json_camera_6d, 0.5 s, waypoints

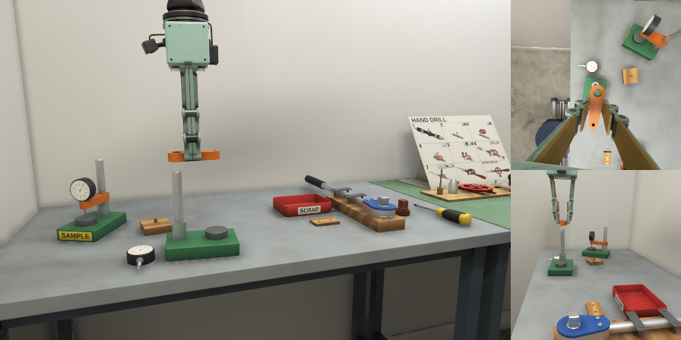R -134 -49 771, 2 98 19, -19 -18 96, 32. Camera 317, -1 -98 -18
{"arm": {"position": [-0.134, -0.049, 0.771], "rotation": [-0.982, 0.051, -0.184, -0.191, -0.182, 0.965], "gripper": 0.032}}

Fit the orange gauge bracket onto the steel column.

{"arm": {"position": [-0.134, 0.028, 0.779], "rotation": [-0.984, 0.051, -0.170, -0.176, -0.177, 0.968], "gripper": 0.000}}
